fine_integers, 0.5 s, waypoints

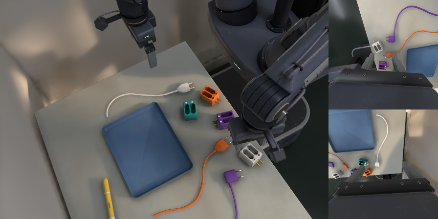R 487 21 225, 0 0 -100, 0 -100 0, 110. L 376 387 178, 0 0 -100, 96 -26 0, 52. Camera 636 601 955, -13 -46 -88, -89 45 -10
48741,2074,22453,31400,16,-30,11000,37571,38685,17792,-24955,-19068,85,5192

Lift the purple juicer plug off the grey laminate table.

48747,2058,22497,31406,9,-20,11000,39851,39464,12635,-13488,-28368,4,5192
